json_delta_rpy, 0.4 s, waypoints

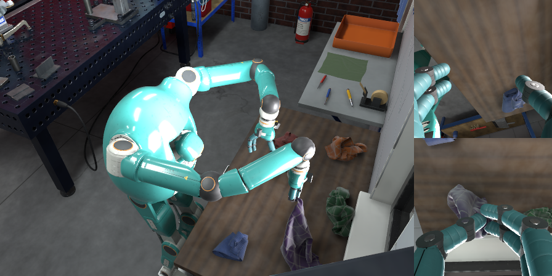R 578 -57 1059, 1 0 -100, 0 100 0, 0, tips 0 -5 142, 12 5 144, -12 8 145. L 393 148 990, -2 -22 -97, 89 -45 8, 79, tips 0 49 145, 12 -48 147, -12 -47 147. Base. Camera 658 -836 2078, -33 63 -70, 91 42 -4

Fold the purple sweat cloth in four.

{"right": {"position": {"x": -25.3, "y": 11.8, "z": 26.5}, "rotation": {"roll": 0.1, "pitch": 0.4, "yaw": 0.0}, "thumb": {"thumb_x": 0.0, "thumb_y": 15.3, "thumb_z": -8.7}, "index": {"index_x": 0.0, "index_y": -11.3, "index_z": -5.4}, "middle": {"middle_x": 0.0, "middle_y": -14.5, "middle_z": -6.7}}, "left": {"position": {"x": 21.3, "y": 30.6, "z": -19.0}, "rotation": {"roll": -10.0, "pitch": 3.3, "yaw": 9.4}, "thumb": {"thumb_x": 0.0, "thumb_y": -0.2, "thumb_z": -0.2}, "index": {"index_x": 0.0, "index_y": -0.4, "index_z": 0.0}, "middle": {"middle_x": 0.0, "middle_y": -0.4, "middle_z": 0.0}}, "base": {"forward": 0.0, "left": 0.1, "turn_left": 0.0}}
